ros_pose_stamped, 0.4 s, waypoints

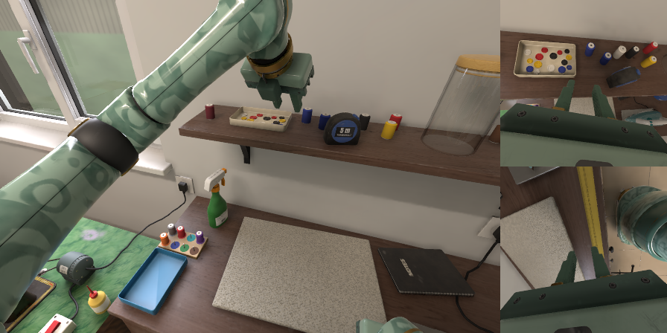R 316 -120 935, 24 1 -97, -97 -1 -24, 29. L 585 96 1322, 65 -14 -75, -21 -98 0, 34. Base. Head 18 34. Camera 125 27 1475, 79 26 -56, 31 -95 0
right_pose: {position: {x: 0.3160, y: -0.1196, z: 0.9351}, orientation: {x: -0.705, y: 0.699, z: -0.082, w: 0.090}}
right_gripper: {position: 0.0290}
left_pose: {position: {x: 0.5855, y: 0.0959, z: 1.3220}, orientation: {x: 0.929, y: -0.100, z: 0.353, w: 0.039}}
left_gripper: {position: 0.0340}
base: {forward: 0.0000, left: 0.0000, turn_left: 0.000}
head: {pan: 0.314, tilt: 0.594}

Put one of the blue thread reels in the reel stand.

right_pose: {position: {x: 0.3160, y: -0.1195, z: 0.9351}, orientation: {x: -0.705, y: 0.699, z: -0.081, w: 0.090}}
left_pose: {position: {x: 0.6837, y: 0.0727, z: 1.3059}, orientation: {x: 0.927, y: -0.103, z: 0.358, w: 0.042}}
left_gripper: {position: 0.0370}
head: {pan: 0.314, tilt: 0.596}
